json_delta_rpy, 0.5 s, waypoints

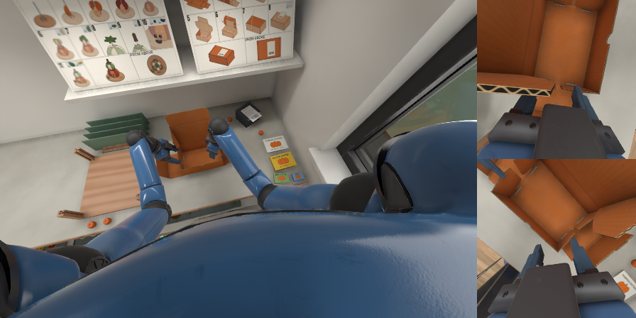R 491 5 151, 15 16 -98, 83 -55 3, 56. L 548 210 86, 5 -41 -91, -100 -4 -3, 66. Base. Camera 87 -17 830, 44 -10 -89, -23 -97 0

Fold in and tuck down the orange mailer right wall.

{"right": {"position": {"x": 36.9, "y": -112.0, "z": 6.6}, "rotation": {"roll": 13.7, "pitch": 5.6, "yaw": -33.4}}, "left": {"position": {"x": -4.0, "y": -1.2, "z": -17.2}, "rotation": {"roll": 0.6, "pitch": 0.9, "yaw": -0.2}, "grip": 0.73}, "base": {"forward": 0.0, "left": 0.1, "turn_left": 0.0}}
